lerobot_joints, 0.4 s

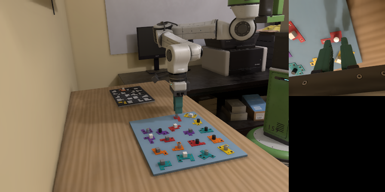R joints 49 90 -103 134 81 -80 -72, 729 56 46, 0 0 -100, -38 -92 0, 19. Torso joints 387. Base. Camera 1226 793 404, -41 -86 -32, -89 45 -6
{"j1.pos": 49.4, "j2.pos": 90.2, "j3.pos": -103.1, "j4.pos": 133.8, "j5.pos": 80.8, "j6.pos": -80.4, "j7.pos": -72.5, "grip.pos": 20, "t1.pos": 386.8, "forward.pos": 0.0, "left.pos": 0.0, "turn_left.pos": 0.0}

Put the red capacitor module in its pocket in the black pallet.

{"j1.pos": 49.3, "j2.pos": 89.6, "j3.pos": -103.9, "j4.pos": 133.5, "j5.pos": 79.8, "j6.pos": -80.1, "j7.pos": -72.6, "grip.pos": 20, "t1.pos": 386.7, "forward.pos": 0.1, "left.pos": 0.0, "turn_left.pos": 0.0}
